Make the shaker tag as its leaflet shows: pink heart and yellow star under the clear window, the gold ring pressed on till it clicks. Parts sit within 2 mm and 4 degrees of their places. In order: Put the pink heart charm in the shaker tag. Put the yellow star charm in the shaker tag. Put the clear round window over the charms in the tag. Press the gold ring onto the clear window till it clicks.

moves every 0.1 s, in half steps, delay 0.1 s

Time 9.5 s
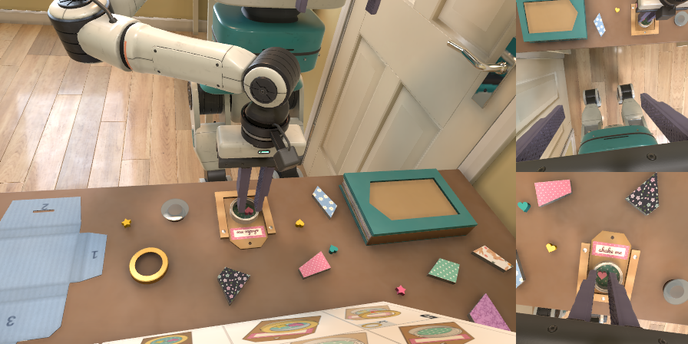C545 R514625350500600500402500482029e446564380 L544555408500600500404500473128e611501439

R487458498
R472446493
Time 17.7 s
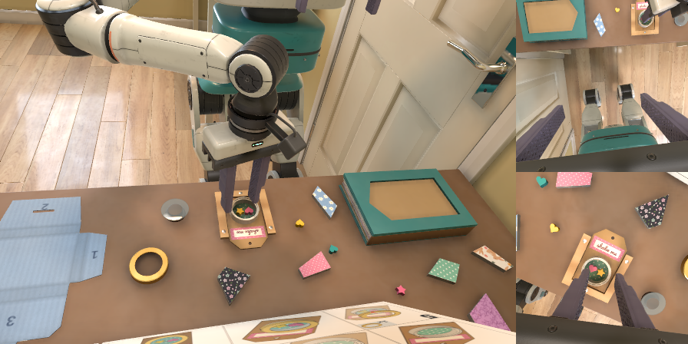C545 R509620348500600500412500452054e442562381 L544555408500600500404500473128e611501439

R414468494
R405490494
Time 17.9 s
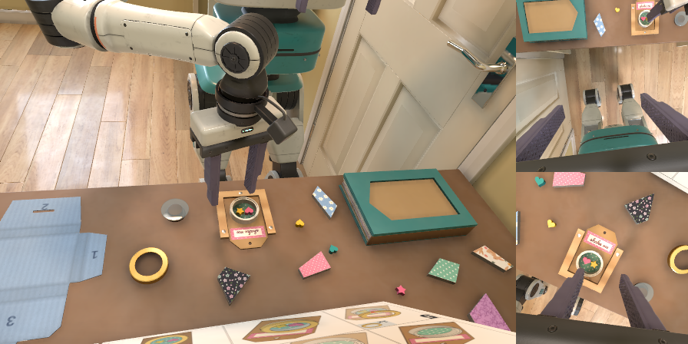C545 R503615348500600500412500452063e437559383 L544555408500600500404500473128e611501439

R411508494
R431522495
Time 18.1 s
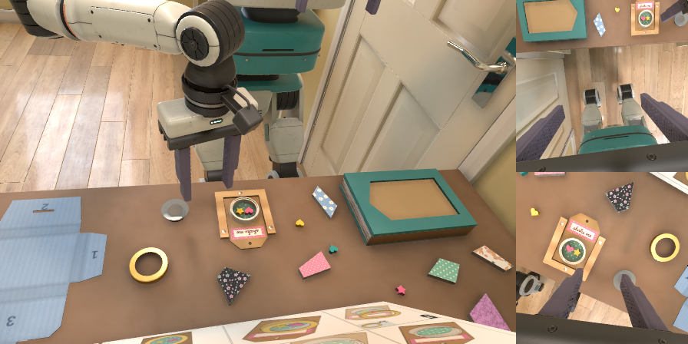C545 R492613347501600500412500452063e429559386 L544555408500600500404500473128e611501439

R451530496
R472530499
